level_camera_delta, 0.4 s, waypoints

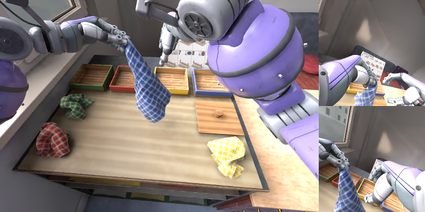R 11 196 356, -25 93 26, 7 -25 97, 45, tips 15 17 124, 21 77 126, 4 77 125, -13 77 122. L -91 168 362, 93 36 1, -1 3 -100, 0, tips 14 -46 125, 21 -52 126, 2 -54 127, -13 -47 122. Base. Head 0 50. Camera 538, 0 77 64, 100 0 0

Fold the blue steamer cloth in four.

R518471496497498512501t500500500i500500500m500501500r500500500 L501490500500500509501t507456473i497525486m503517491r500500500 E500500
